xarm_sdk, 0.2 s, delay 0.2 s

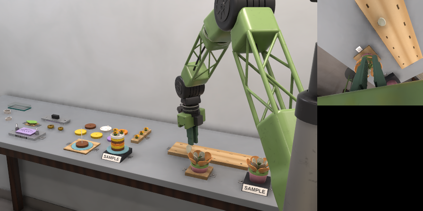R 858 74 96, -3 -10 -99, 55 -83 6, 14. Base. Camera -390 433 695, 93 -16 -32, -17 -99 2
arm.set_servo_cartesian([857.8, 74.0, 95.9, 176.3, 4.6, 33.4])
arm.set_gripper_position(114)
base.move(0.0, 0.0, 0.0)

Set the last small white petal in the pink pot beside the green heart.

arm.set_servo_cartesian([937.3, 62.6, 73.8, 189.9, 2.5, 52.1])
base.move(0.1, 0.1, 0.0)
